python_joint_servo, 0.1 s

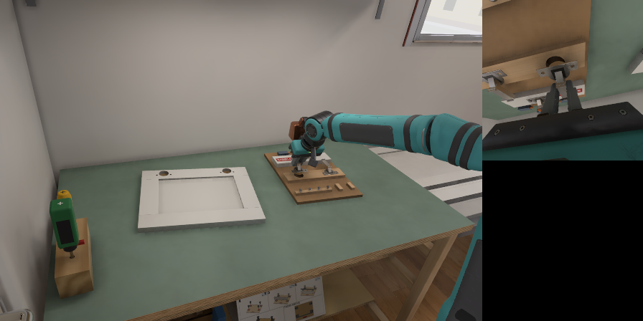R joints -4 1 109 -10 43 20, 754 23 888, 46 -8 -88, 18 98 0, 15. Base. Camera -92 748 1512, 75 -43 -50, -45 -89 8
arm.servo_j([-0.071, 0.021, 1.899, -0.170, 0.750, 0.354])
arm.gripper.move(0.015)
base.move(0.000, 0.000, 0.000)

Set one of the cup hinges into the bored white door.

arm.servo_j([-0.133, 0.052, 1.808, -0.207, 0.824, 0.442])
arm.gripper.move(0.000)
